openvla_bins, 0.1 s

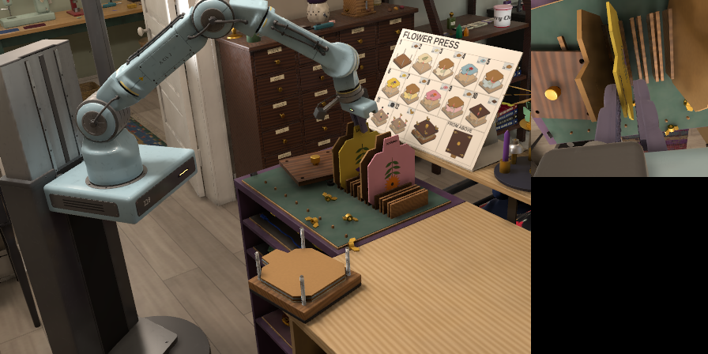R 246 -134 1647, 32 79 51, 49 32 -81, 13. Base. Camera 788, -10 -90 -42

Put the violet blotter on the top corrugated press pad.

128 128 128 128 128 128 46 128 128 128
